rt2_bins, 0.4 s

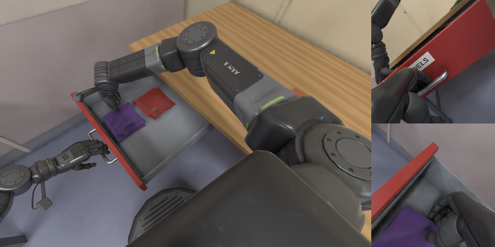R 593 -43 698, -23 -6 -97, 95 18 -24, 23, tips 15 28 124, 21 65 125, 4 66 125, -13 66 122, -28 68 109. L 425 93 672, 6 -42 -91, -12 90 -42, 56, tips 15 -11 124, 21 -82 126, 4 -82 125, -13 -83 122, -27 -84 109. Base. Head -34 54. Camera 111 -40 1282, 38 -33 -87, -56 -83 7

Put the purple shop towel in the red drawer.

0 119 125 150 134 100 128 173 128 125 128 128 132 129 128 131 128 128 132 128 128 131 128 128 128 128 128 128 128 105 128 128 128 128 128 128 128 128 128 128 128 128 128 128 128 128 128 128 128 128
